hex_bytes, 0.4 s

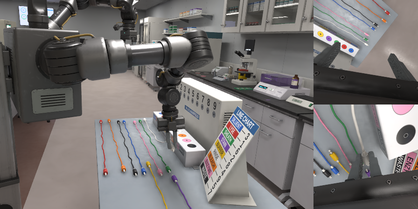R 85 432 974, 12 99 -7, 99 -11 11, 15. L -155 87 1418, 0 100 0, -56 0 83, 110. Base. Camera 519, 1 25 97, 100 -5 0

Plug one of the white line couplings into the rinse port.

97A79467E6FFAEF9FBFFF800800800800800800000800800800
